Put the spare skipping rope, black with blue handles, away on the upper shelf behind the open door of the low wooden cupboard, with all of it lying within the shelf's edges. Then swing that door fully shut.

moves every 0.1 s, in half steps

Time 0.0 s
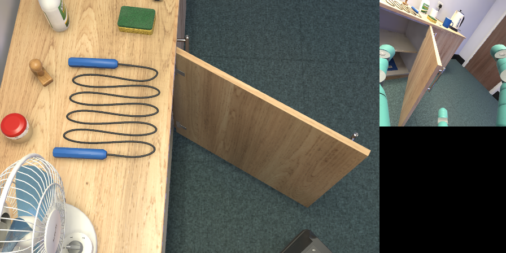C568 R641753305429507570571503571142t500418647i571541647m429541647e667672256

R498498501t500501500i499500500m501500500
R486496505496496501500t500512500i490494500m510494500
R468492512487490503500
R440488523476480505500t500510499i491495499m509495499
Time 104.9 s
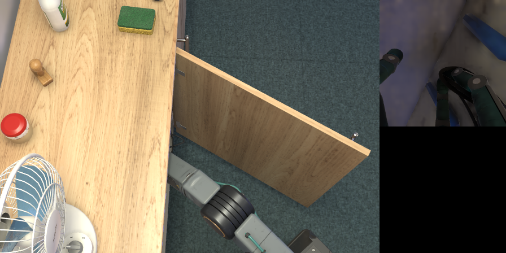C568 R416834363410539520538592491042t500429647i508504647m492504647e525773302

R423528509
R443520507
R466510506501502502500
R484504503
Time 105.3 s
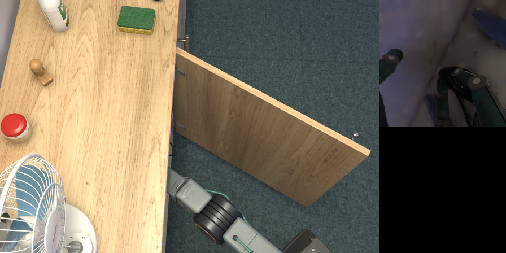C568 R407838364410538520537592491042t500429647i507504647m493504647e520793302

hold
hold
hold
hold
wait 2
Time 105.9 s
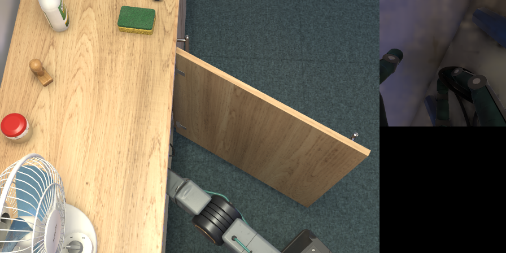C568 R406838364410538521537593491042t500429647i507504647m493504647e520795301

R503496500
hold
hold
hold
R502476499
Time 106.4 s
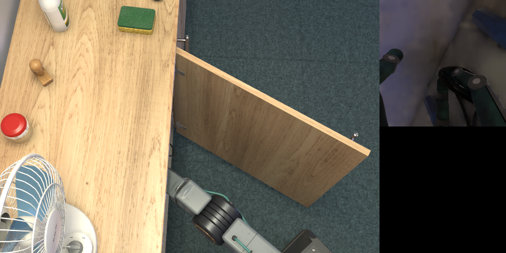C568 R406838364410538521537593491042t500429647i507504647m493504647e520794301

R502460499
R500460500
hold
hold
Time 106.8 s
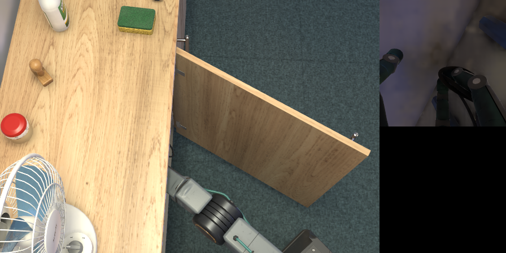C568 R406833364410538521537593491042t500429647i507504647m492504647e520790301

hold
hold
Ri507504500m493504500
hold
Ri511507503m489506503
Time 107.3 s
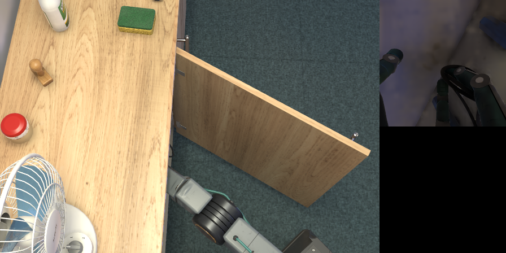C568 R406833364410538521537593491048t500429647i512506646m489507646e520790301

Ri516510506m487508504
Ri516510505m487508503
Ri517510504m488507502
Ri517510502m488507501
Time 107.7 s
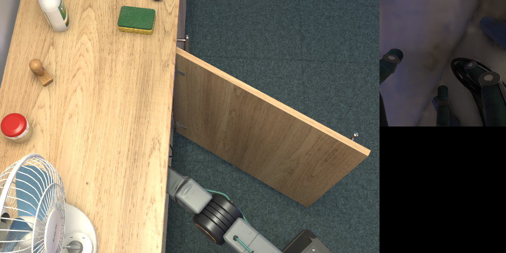C568 R406833364410538521537593491073t500429647i529517652m474515650e520790301

Ri518510501m488507500
Ri518510500m489506500
Ri518510498m489506499
Ri518510497m489506499
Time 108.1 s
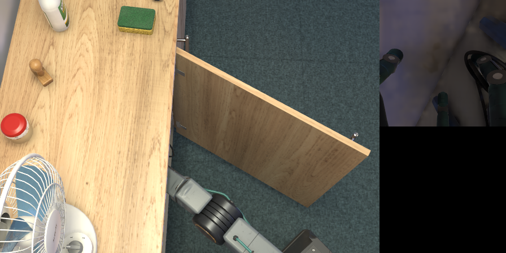C568 R406833364410538521537593491100t500429647i551530653m461522651e520790301

Ri516509496m489506498
Ri514508495m489506498
Ri510505495m489506497
Ri506503497
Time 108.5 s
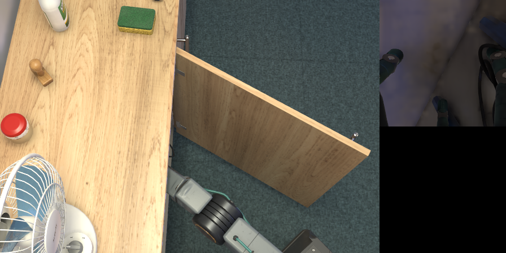C568 R406833364410538521537593491123t500430647i568539648m448530648e520790301

Rm495503498
hold
hold
R512496495501500502500
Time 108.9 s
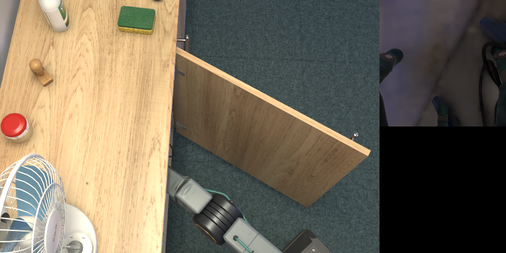C568 R406833364410538521537593491129t500430647i571541647m443532646e520790301

R525494489500500503500
R542488484501500504500
R554486480501500504500
R567484479501500504500
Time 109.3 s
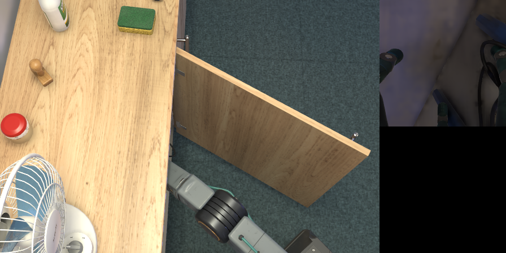C568 R412832362409536521535593492129t500430647i571541647m443532646e523778301

R575484477501500504500
R582482479
R588478479501500502500
R592468481500500497500
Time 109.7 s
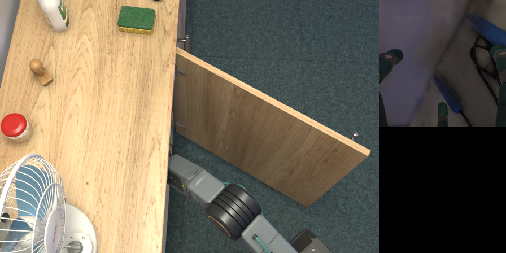C568 R425829359408534522533594492129t500430647i571541647m443533646e529762301

R595458484499500493500
R583458486496498490500
R566466490496498490500
R539480493
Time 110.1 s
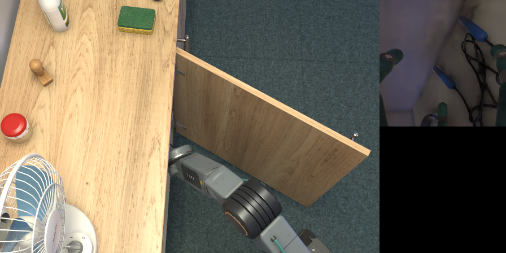C568 R440823356410538521537593491129t500430647i571541647m443533646e537748299

R519488497
hold
hold
hold
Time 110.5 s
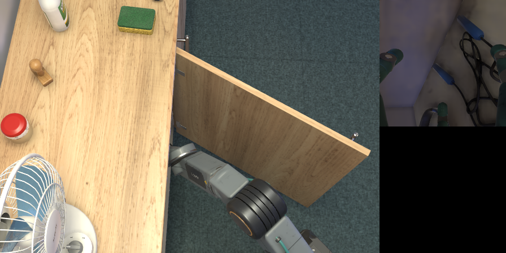C568 R443822356410539521538592491129t500430647i571541647m443533646e539746299

R516494500t500507500i495497500m505497500
R534490500499502496500t500513500i490494500
R568480499499502493500i491495499m505497500
R597474498498504489500t500506500i491495499m505497500
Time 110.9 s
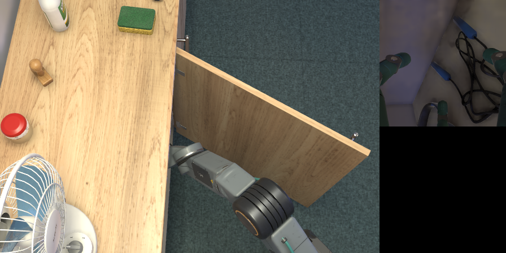C568 R450820356412542522541591490109t500442647i561535647m448530646e542742298

R616468500497504487500i491495499m504498500
R622470500495506486500t500502500i490494500
R625480503494510484500t500495500i496498501m505497500
R626492507494514481500t500507500i485491501m517491499
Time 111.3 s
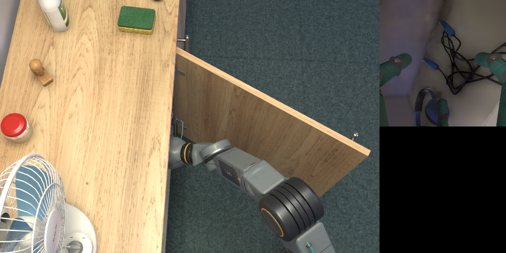C568 R472816357417550525548587486099t500441647i552530647m453527646e554730295

R624506511492520478500t500501500i496498500m499500500
R622516516492524478500t500503500i496498500m501500501
R621522517490528479500i503502499m491505500
R616522518490528479500m495503500
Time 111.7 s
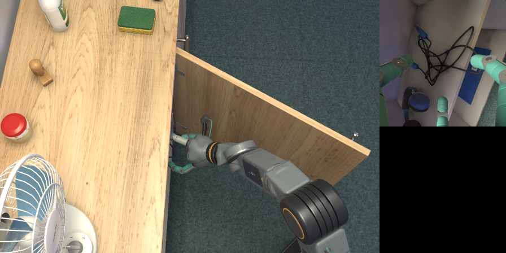C568 R491818359426559532554580476091t500444647i546527647m456526647e563723293

R593518515493522482500
R565512510494516487500i501501500
R534506505
R515502502499504496500
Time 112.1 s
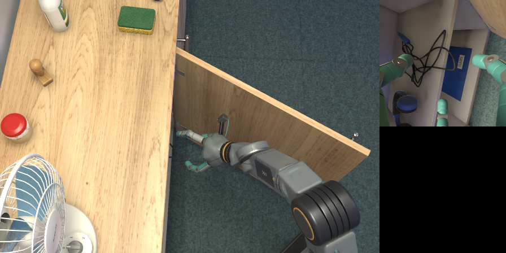C568 R504821362435567537557575466095t500444647i548528647m452528647e568721292

hold
hold
hold
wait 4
R496516501499494498500t500511500i490494500m510494500
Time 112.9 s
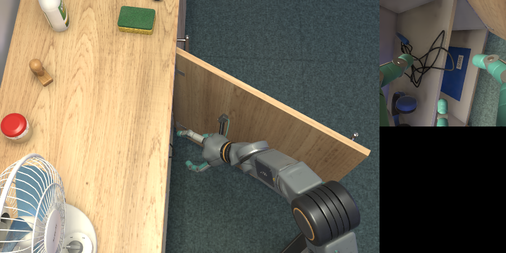C568 R504821362436567537558574466095t500445647i548528647m452528647e568721291

R489536502499488498500
R483562504499480496500t500510500i490494500m510494500
R477576507498476494500t500511500i490494500m510494500
R474580507498474494500t500512500i490494500m511494500
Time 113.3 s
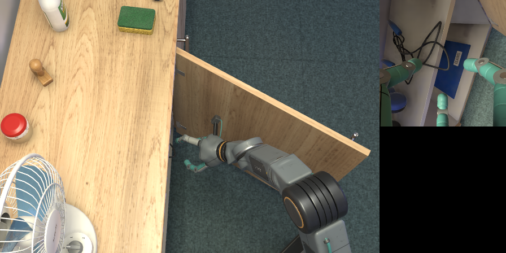C568 R501832363434569529564572473065t500460647i535520647m465520647e565727298

R473576508496476495500t500513500i489494500m511494500
R473560508t500505499i494497499m506497499
R473544508t500514495i483490494m516491494
R473532508t500505499i496497499m505497499
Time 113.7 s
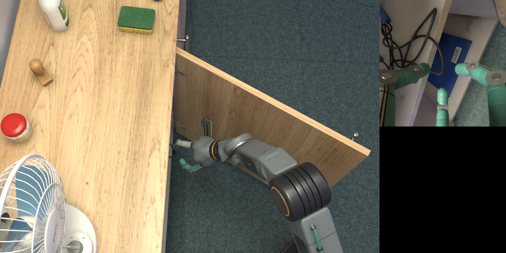C568 R496843364433571522567571477035t500474645i522513644m478513644e561737306

R474528510t500511497i489493496m512493496
R477524510t500495502i506503503m494503503
R481518506t500494502
R489510502
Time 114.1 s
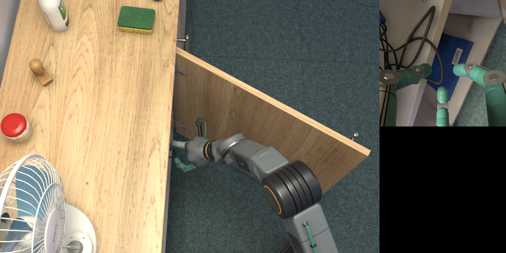C568 R492847365433571522567571477040t500472646i524514646m476514646e557741308

hold
hold
hold
R491506502t500505500i495498500m504498500
R483512504
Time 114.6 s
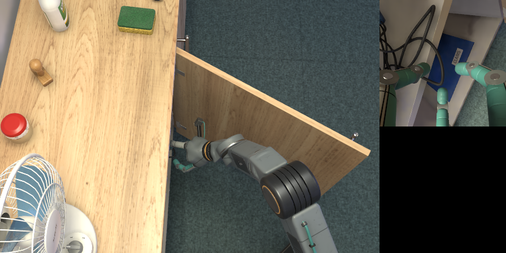C568 R491848365433571522567571477042t500471647i525514647m475515647e557742308

R484512503t500505500i495497500m505498500
Rt500505500i496497500m504497500
Rt500505500i496497500m504497500
Rt500505500i495497500m504497500
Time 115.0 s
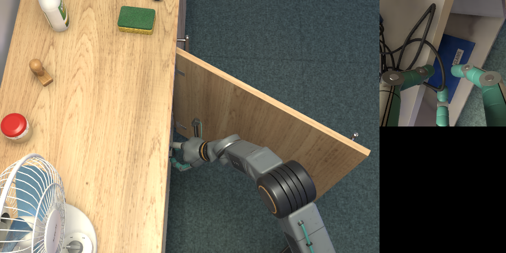C568 R489850366433571522567571477028t500478647i519511647m480511647e555744309

R500498500t500505500i495497500m505498500
Rt500505500i495497500m505498500
Rt500505500i495497500m505497500
Rt500505500i495497500m505497500
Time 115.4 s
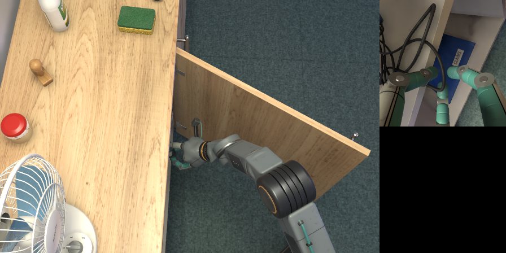C568 R489850366433571522567571477016t500484647i514508647m485509647e555744309

Rt500505500i495497500m505497500
Rt500505500i495497500m505497500
Rt500505500i495497500m505497500
Rt500505500i495497500m505497500
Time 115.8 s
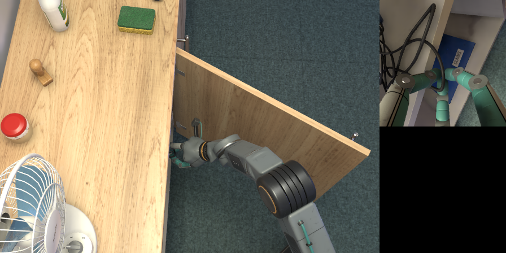C568 R489850366433571522567571477005t500490647i509505647m490506647e555744309

Rt500505500i494497500m505497500
Rt500506499i494497499m506497499
R498494501t500507499i493496498m507496499
R494484502500500497500t500505498i495497497m504497497
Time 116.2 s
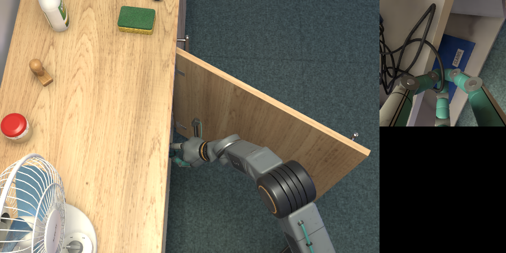C568 R489850366433571522567571477000t500493648i506504649m493504649e555744309

R487472503t500508496i489493494m510494494
R478458506499500496500t500513493i482489489m516490490
R466454513499504496500t500517490i477486484m521487485
R451464526499510496500m521488486
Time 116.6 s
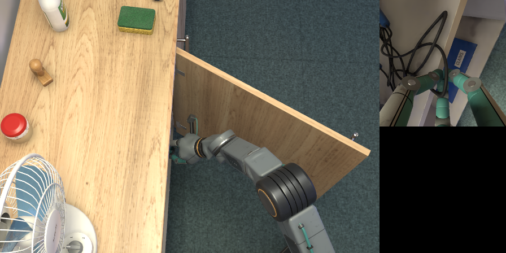C568 R486844367435572522569569477000t500494648i505503649m494503648e554741306

R438476541499516496500
R426486552499520498500
R420490557499524498500
R418492555500524500500
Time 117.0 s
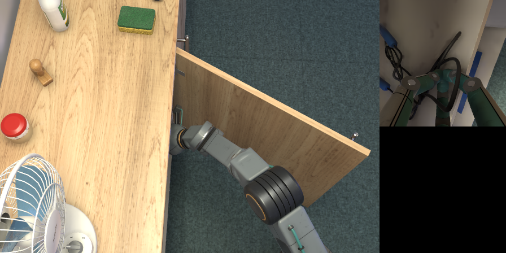C568 R474841375439574528567567469000t500494648i505503649m494504648e547747306

R423492551500522500500
R428496542501516502500
R437500528501510502500
R449504518503506503500
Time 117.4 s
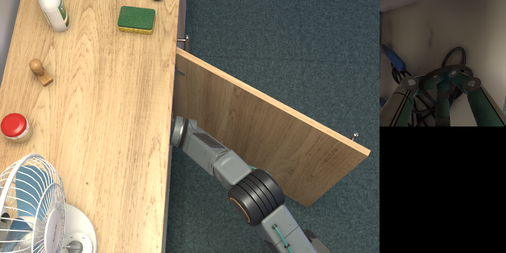C568 R461841383442574534564567462000t500494648i505503649m494504648e540757307

R465502509
R480502504
hold
hold
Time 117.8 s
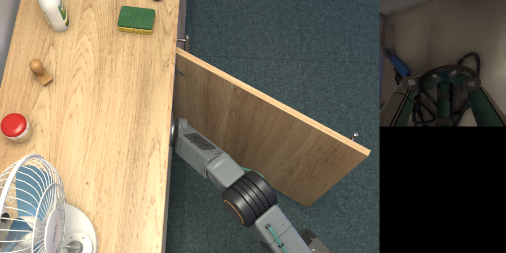C568 R456842384442573535563568462000t500494648i505503649m494504648e537761307

hold
Rt500507496
Rt500496500
Rt500497499
Rt500488504
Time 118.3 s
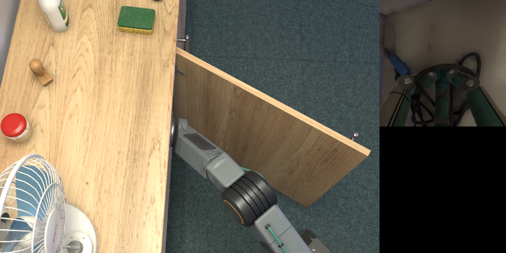C568 R456842384442573535563568462000t500488649i505499648m494499647e537761307

Rt500488504
Rt500488503
Rt500488503
Rt500488502i479496487
